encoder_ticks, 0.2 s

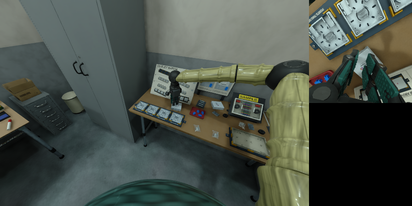R joints 111 37 61 98 99 76 -48, 782 -181 891, 3 -11 -99, 97 25 0, 20. Torso joints 578. Base. Camera 135 -2 1436, 76 -2 -65, -2 -100 0
3305,2470,2740,3169,3176,2918,1502,20,578,0,0,2048

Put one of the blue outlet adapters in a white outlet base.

3322,2525,2720,3201,3142,2917,1395,20,578,0,0,2048
